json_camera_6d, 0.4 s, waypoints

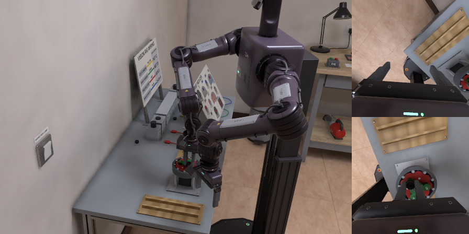R 58 202 1603, -4 88 47, -94 -19 28, 22. L 116 291 1373, -3 88 48, -47 -43 77, 109. Base. Camera 1069, 3 -88 -47
{"right": {"position": [0.058, 0.202, 1.603], "rotation": [-0.341, 0.431, -0.835, -0.939, -0.192, 0.285], "gripper": 0.022}, "left": {"position": [0.116, 0.291, 1.373], "rotation": [-0.881, 0.206, -0.426, -0.473, -0.430, 0.769], "gripper": 0.109}, "base": [0.000, 0.000, 0.000]}

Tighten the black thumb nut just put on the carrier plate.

{"right": {"position": [0.060, 0.203, 1.604], "rotation": [-0.943, 0.128, -0.308, -0.332, -0.453, 0.827], "gripper": 0.016}, "left": {"position": [0.116, 0.291, 1.373], "rotation": [-0.881, 0.205, -0.426, -0.473, -0.430, 0.769], "gripper": 0.109}, "base": [0.000, 0.000, 0.000]}
